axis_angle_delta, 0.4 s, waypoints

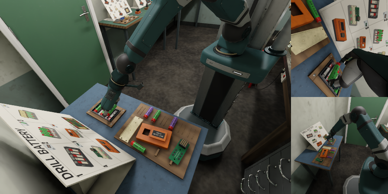R 685 -211 58, 1 -43 -90, 96 27 -12, 40, tips 16 9 124, 15 84 125, 6 44 63. Base. Camera 793 204 522, -42 -55 -72, -73 67 -8

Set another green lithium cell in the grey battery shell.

position: 0.1 -0.3 -0.2; rotation: -0.47 -0.83 0.29 0.4; gripper: 2.5; thumb: 0.1 1.7 -0.2; index: 0.1 -1.7 -0.1; middle: 0.0 0.0 0.0
